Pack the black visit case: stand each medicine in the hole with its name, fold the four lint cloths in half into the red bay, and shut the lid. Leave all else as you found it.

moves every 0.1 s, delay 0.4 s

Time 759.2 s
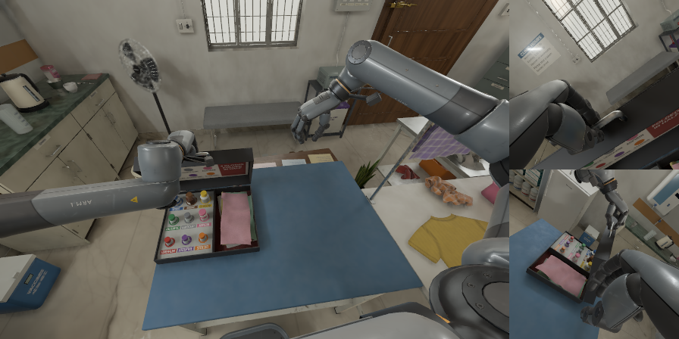C546 R541587368500600500400500493026t517526624i525568625m506568625r487540566e607550295 L452598361495592539513540409000t517462623i524448625m506450624r486457556e382553268 E489546

L507516464504500501500e497515491
L507517466504500501500e498516492
L506519466504500501500t504480492m500506497e500519492
L507521467505501501500e501521492
L507522468505501501500e502520493
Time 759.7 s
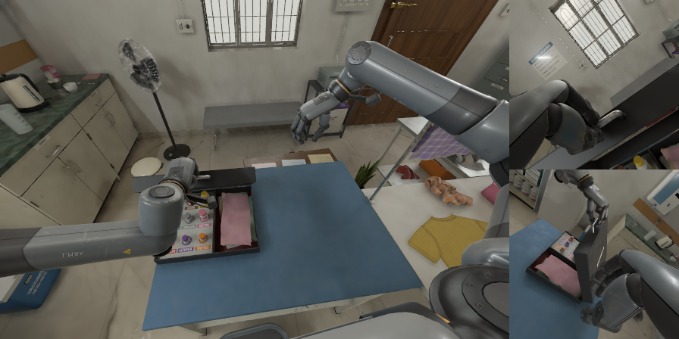C546 R541588368500600500400500493026t517526624i525568625m506568625r487540566e607550295 L454607344493587548512548413000t517462623i524448625m506449624r486457556e379559261 E489546

L507524469504500500500e504520495
L507525470503500500500e505521495
L507527471503501501500i499512495e507521496
L506528473504501501500e507522495
L506529474504500501500e509524495
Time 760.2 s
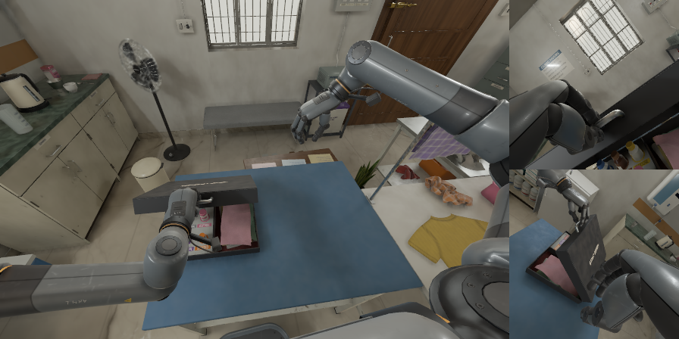C546 R541587369500600500400500493026t517526624i525568625m506568625r487540566e607550295 L455620331492582557511557419000t517461623i524448625m506449624r486457556e379570257 E489546

L506531475504500501500e510523497
L506531477504501501500e511522497
L506533479503501501500e513524496
L506534480503501501500e514524496
L506534482504501501500i499514495m500506498e515524497
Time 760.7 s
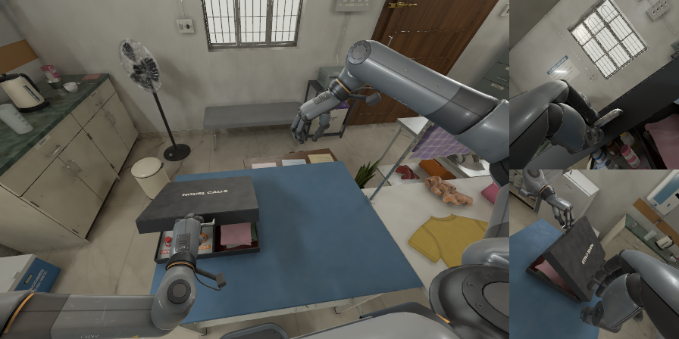C546 R541587369500600500400500493026t517526624i525568625m506568625r487540566e607550296 L457635320491576564511565425000t517460623i524448625m506449624r486457556e382581255 E489546

L505535483504500501500e517524497
L505536485503500501500e518524497
L505535487503501501500e518523496
L505529489502501501500e516519496
L504521491501500501500e513514497
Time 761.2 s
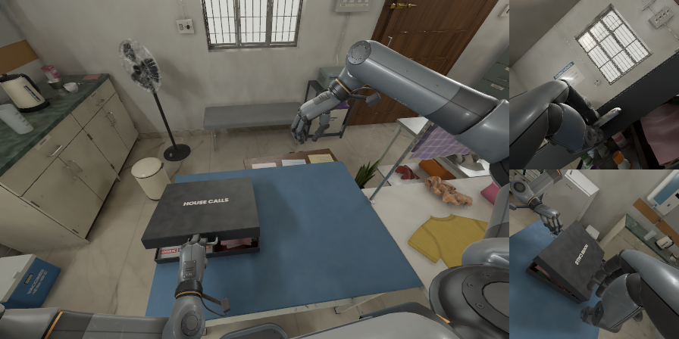C546 R541587369500600500400500493026t517526624i525568625m506568625r487540566e607550296 L458652313491569572509572431000t516459623i524448625m506450624r486457556e388593254 E489546

L504514492
L504509492499501501500
L504505493
hold
hold
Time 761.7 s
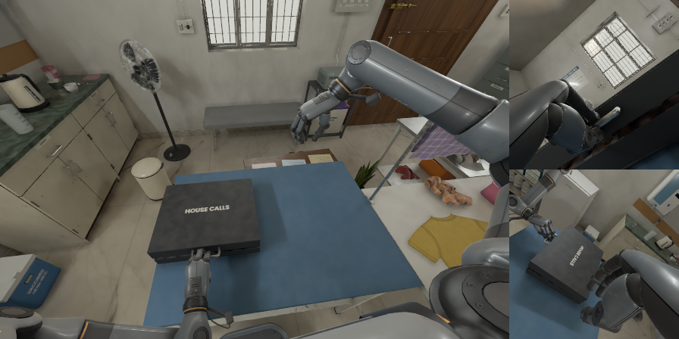C546 R541587369500600500400500493026t517526624i525568625m506568625r487540566e607550296 L458667310490563577509577437000t516460623i524448625m506451624r486457556e395602252 E489546

hold
L504505495t504485495i499510496m500503499
L504504495t501495499i500504499m500501500
Lt500501500i500499500m500499500
L504501495i500499500m500499500
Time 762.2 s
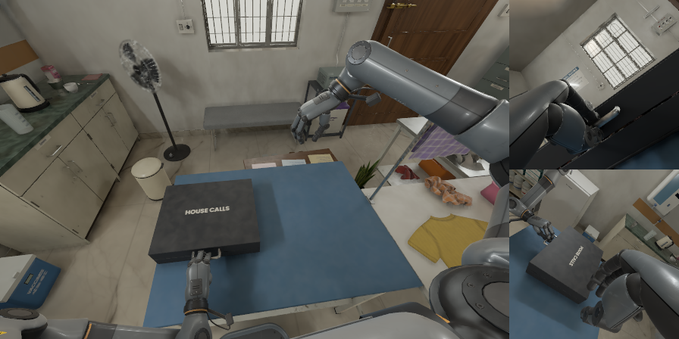C546 R541587369500600500400500493026t517526624i525568625m506568625r487540566e607550296 L458669310490563577509578438000t516460623i524448625m506451624r486457556e396603252 E489546

L503501495t500501499i500499499m500498499
L502501495t500501499i500499499m500498499
Lt501504499i501494499m500493499r500501502
L501501496t501512500i501488497m500487499r500501505
Lt501519500i502482498m500479500r500501505
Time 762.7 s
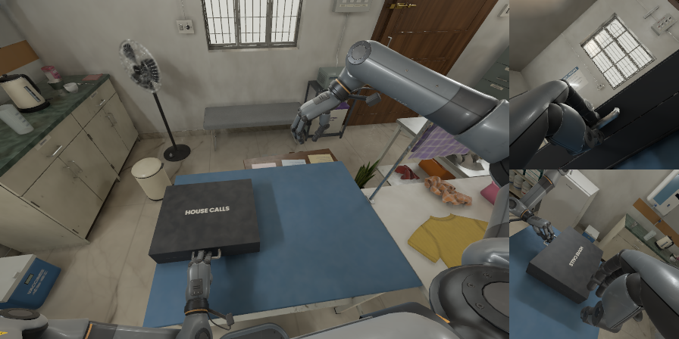C546 R541587369500600500400500493026t517526624i525568625m506568625r487540566e607550296 L458669310490563577509578437000t516463624i524445626m506449625r486457556e396604252 E489546

L500501498t500514501m500481500r500501505
L500500499t500505501m500491501r500501505
L500499499499500500500t500499500i500498500r500501504
L500496496r500501503
L501492491t500499500
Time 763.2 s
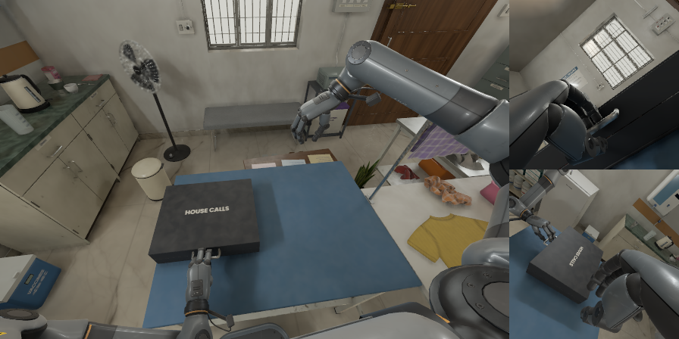C546 R541587369500600500400500493026t517526624i525568625m506568625r487540566e606550297 L459669309490564577508577437031t517478623i525432624m506431624r487458561e396603253 E489546

L502488486m500501500
L502486484
L502485483
L502484484
L502483485
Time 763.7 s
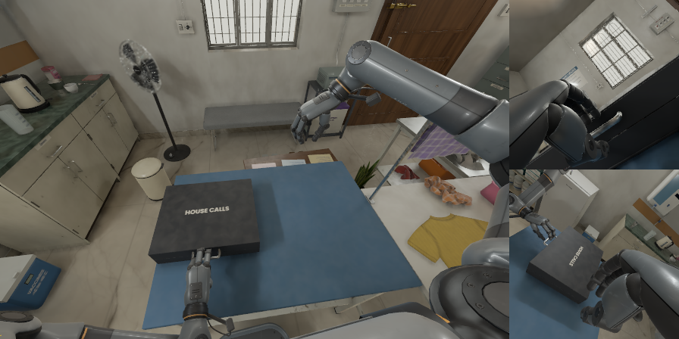C546 R541587369500600500400500493026t517526624i525568625m506568625r487540566e606550296 L459666306490564576508577436036t517479623i526427624m506426625r487460566e395603251 E489546

L502483485e493498487
L502483485e494499485
L502484485e494499485
L502487489e496500486
L501491493e497500489
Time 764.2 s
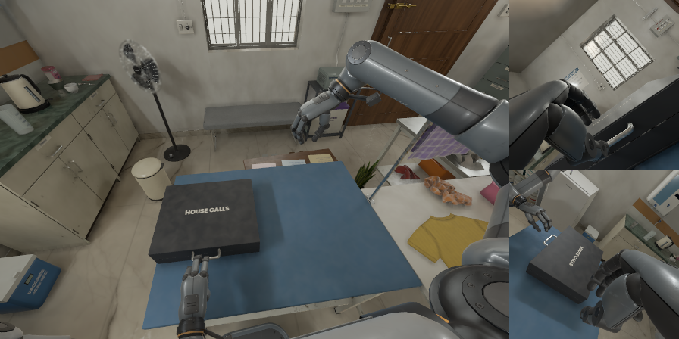C546 R541587369500600500400500493026t517526624i525568625m506568625r487540566e606550296 L460657297490564576508576436036t517479624i526427624m506427625r487460566e391601248 E489546

hold
hold
hold
hold
hold
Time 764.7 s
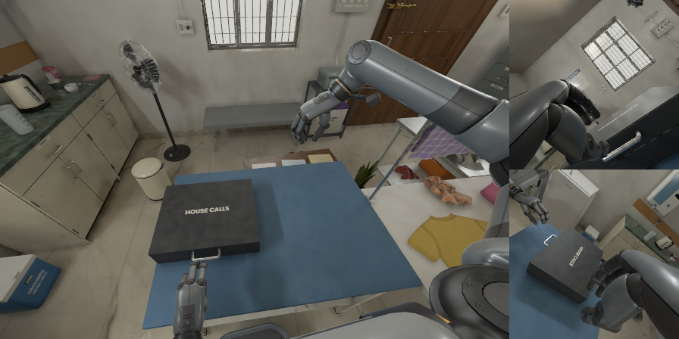C546 R541587369500600500400500493026t517526624i525568625m506568625r487540566e606550297 L461651291490564576508576436036t517479624i526427624m506427625r487460566e388600241 E489546

L500502499
L500503500
hold
L500500500
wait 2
L500494499t500505500i500495500m500495500
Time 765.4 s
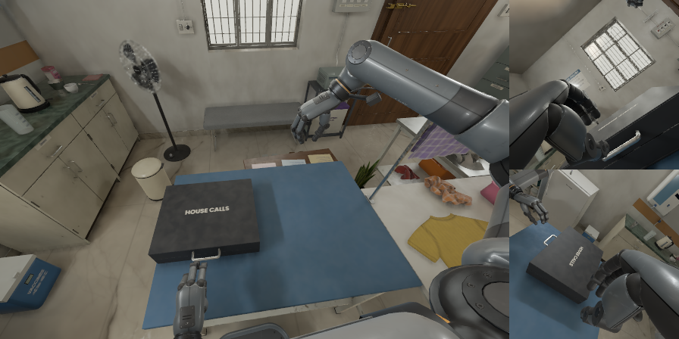C546 R541587369500600500400500493026t517526624i525568625m506568625r487540566e606550296 L461651291490564576508577436036t517479624i526427624m506427625r487460566e388600240 E489546

L500488498t500511500i501489500m500489500
L500483497t500513500i501488500m500487500
L500479496t500509500
L500477496m500496500
L501478497
L501484498e496497492
